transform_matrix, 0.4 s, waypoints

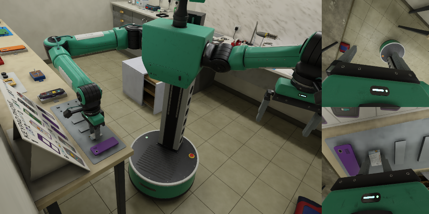R 567 -144 886, 0 0 -100, -36 -93 0, 35. L 512 498 1190, 0 0 -100, 0 -100 0, 110. Base. Camera 1050 346 1521, -75 -30 -58, -43 90 9
right matrix: 0.932 -0.363 0.002 0.567 -0.363 -0.932 0.002 -0.144 0.001 -0.002 -1.000 0.886; gripper: 0.035
left matrix: 1.000 0.001 -0.002 0.512 0.001 -1.000 -0.001 0.498 -0.002 0.001 -1.000 1.190; gripper: 0.110
base: 0.000 0.000 0.000

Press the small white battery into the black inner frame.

right matrix: 0.929 -0.370 -0.003 0.567 -0.370 -0.929 0.006 -0.144 -0.005 -0.005 -1.000 0.886; gripper: 0.023
left matrix: 1.000 0.000 -0.001 0.512 0.000 -1.000 -0.001 0.498 -0.001 0.001 -1.000 1.190
base: 0.000 0.000 -0.001
